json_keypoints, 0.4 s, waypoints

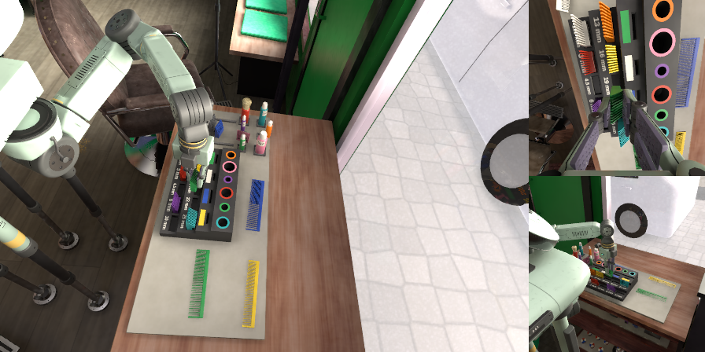R 586 3 130, 0 0 -100, 99 -12 0, 17. Base. Camera 683 -438 798, 11 57 -81, 99 4 16
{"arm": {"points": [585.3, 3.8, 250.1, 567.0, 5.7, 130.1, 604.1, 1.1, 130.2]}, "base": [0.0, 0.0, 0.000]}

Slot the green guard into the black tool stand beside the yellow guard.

{"arm": {"points": [587.0, 15.5, 222.6, 571.5, 14.9, 102.6, 602.7, 15.1, 102.6]}, "base": [-0.1, 0.8, 0.000]}
